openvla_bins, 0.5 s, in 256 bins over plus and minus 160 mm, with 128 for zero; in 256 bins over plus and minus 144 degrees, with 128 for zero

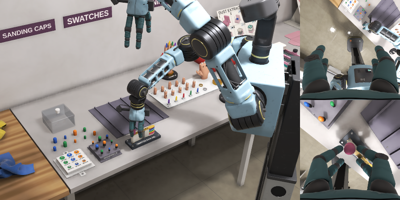R -58 139 1781, -3 83 55, 11 -54 83, 30, tips 19 -23 131, 19 23 131, -19 24 131, -19 -23 131. L -38 -210 1312, -3 84 55, 25 -52 81, 112, tips 19 66 131, 19 -66 131, -19 -66 131, -19 66 131. Base. Camera 1168, 3 -84 -55

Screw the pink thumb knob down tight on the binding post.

128 128 128 128 128 128 53 128 128 128 128 127 128 128 124 128 128 133 128 128 128 128 128 128 128 255 128 128 128 128 128 128 128 128 128 128 128 128 128 128 128
